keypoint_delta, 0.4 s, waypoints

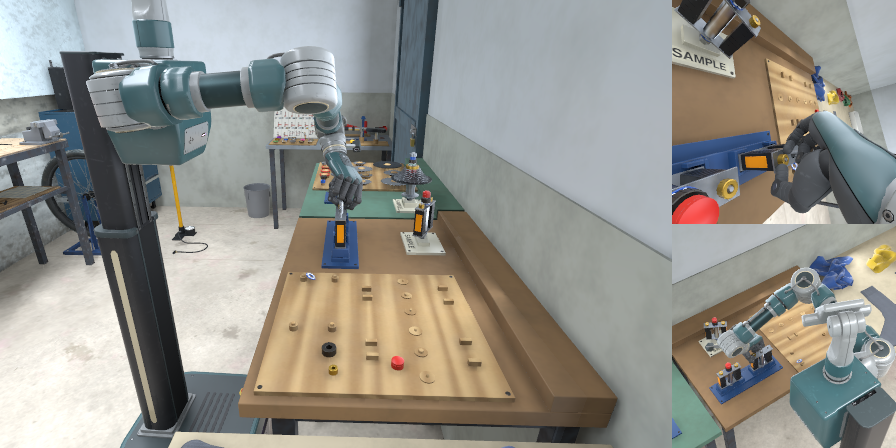R 13 334 905, -26 94 -23, 67 1 -74, 6, tips 17 31 107, 18 61 108, 6 44 66, -9 41 59, -21 40 53. Base. Camera 440, 0 38 92, 100 -1 0

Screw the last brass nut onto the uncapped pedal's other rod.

R497459487501501501511501496t501497500i499504500m500500507r500500506l501498503 B500500500
